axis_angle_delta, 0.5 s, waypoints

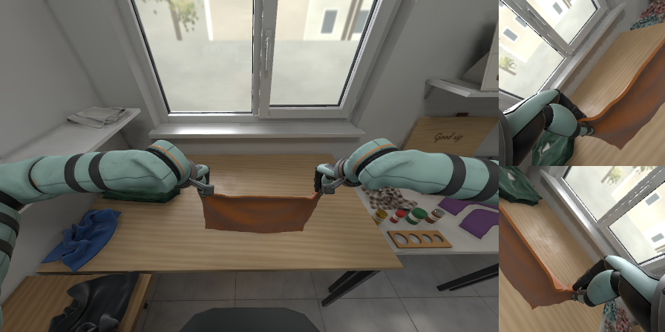R 402 -199 1167, 0 0 -100, 99 15 0, 0, tips 9 31 105, 16 42 105, 3 38 103. L 398 126 1167, 0 0 -100, -99 13 0, 0, tips 12 -29 106, 15 -41 105, 6 -39 106. Base. Head 0 40. Camera 85 0 1533, 75 0 -66, 0 -100 0

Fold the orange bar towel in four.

right position: -1.1 0.0 -2.9; rotation: 0.02 1.00 -0.01 1.3; gripper: 0.0; thumb: 0.6 1.8 -0.8; index: 0.1 -1.4 -0.6; middle: 0.0 -0.2 -0.1
left position: -1.1 0.0 -3.0; rotation: 0.34 0.94 0.00 1.3; thumb: 0.2 -2.6 -1.0; index: 0.2 1.2 -0.5; middle: -0.2 0.8 -0.5
base: 0.0 0.0 0.0
